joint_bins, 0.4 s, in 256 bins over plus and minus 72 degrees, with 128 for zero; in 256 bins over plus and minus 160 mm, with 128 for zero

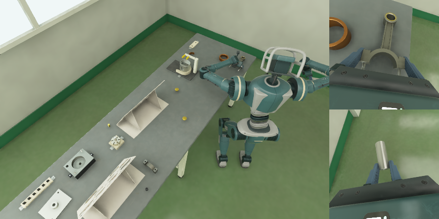R joints -39 106 26 111 -112 99 134, 355 -534 64, -15 -61 -78, -97 23 0, 28. L joints 70 40 -77 107 -127 59 36, 544 68 38, 54 -39 -75, -58 -82 0, 108. Torso joints 279. Base. Camera -989 689 1409, 59 3 -81, 3 -100 -1

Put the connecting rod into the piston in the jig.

129 128 128 128 128 129 128 44 148 111 128 104 159 156 115 227 126 128 128 128
